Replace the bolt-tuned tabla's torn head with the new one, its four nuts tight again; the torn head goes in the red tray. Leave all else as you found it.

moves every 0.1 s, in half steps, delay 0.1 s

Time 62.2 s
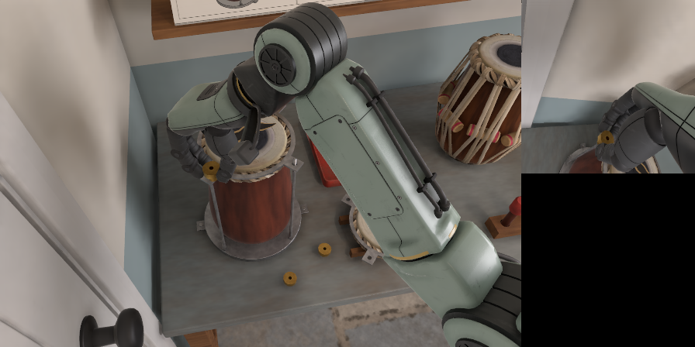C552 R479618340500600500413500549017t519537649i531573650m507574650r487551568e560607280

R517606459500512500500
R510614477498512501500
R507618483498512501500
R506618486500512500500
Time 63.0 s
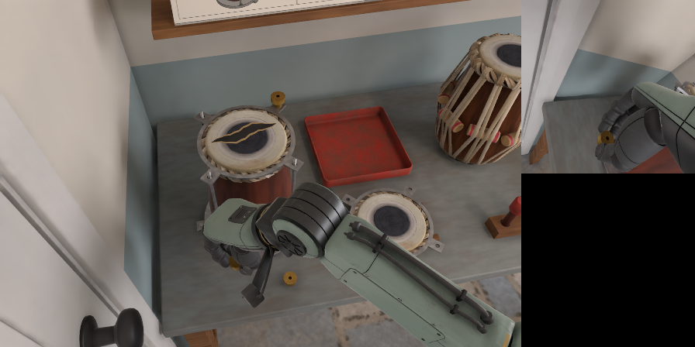C552 R485665327501600499423501564017t519537649i531573650m507574650r487551568e579612261

R503590494501506502500
R501568497
R500548500t501518494i498490497
R500536500
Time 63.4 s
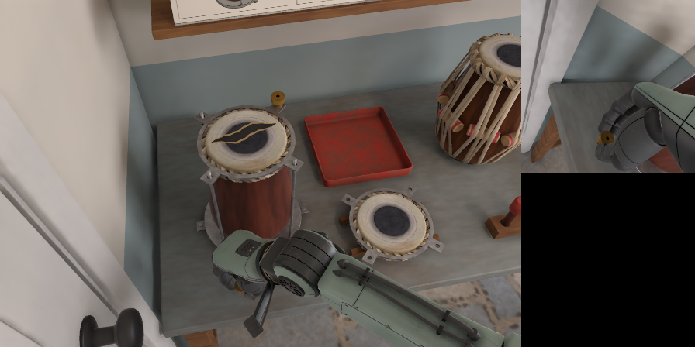C552 R485686326500600499426501567017t519537649i531573650m507574650r487551568e580612261

R500524500
R500516500
hold
Rt502512497i499493498m500494498
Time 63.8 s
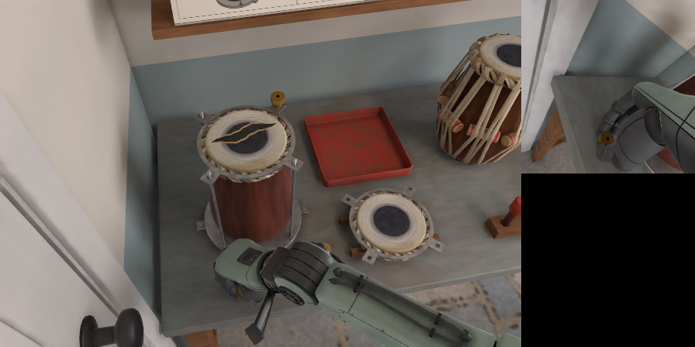C552 R485692326500600500426500567017t519537648i531573650m507574650r487551568e579612261

hold
hold
Rt501506499i499496499m500497499
R502502499t500501500i499500500m499500500
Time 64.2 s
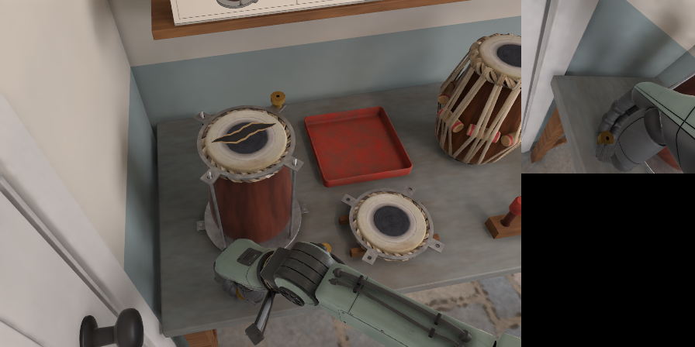C552 R485692326500600500426500567018t519537648i531573650m507574650r487551568e579612261

Rt500500499i500501500m500501500
Ri500501500m500501500
Rt500500499i500501500m500501500
Rt500499500m500501500
